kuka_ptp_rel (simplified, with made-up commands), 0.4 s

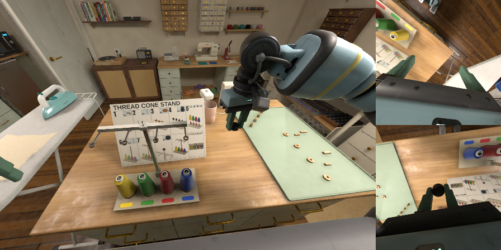R joints 118 42 -82 109 -77 103 -119, 431 -188 292, 0 -2 -100, -13 99 -2, 28. L joints 133 89 -86 132 -68 111 -107, 280 396 311, 0 0 -100, -43 90 0, 110. Torso joints 477. Base. Camera 147 -8 564, 74 -7 -67, -10 -100 0

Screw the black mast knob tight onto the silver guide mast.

R: PTP_REL {A1 6.40, A2 -14.42, A3 -2.14, A4 -9.12, A5 5.11, A6 -1.15, A7 -5.19}
R: GRIP(1.1)
L: PTP_REL {A1 -0.10, A2 -0.01, A3 -0.09, A4 0.04, A5 -0.07, A6 -0.08, A7 0.02}
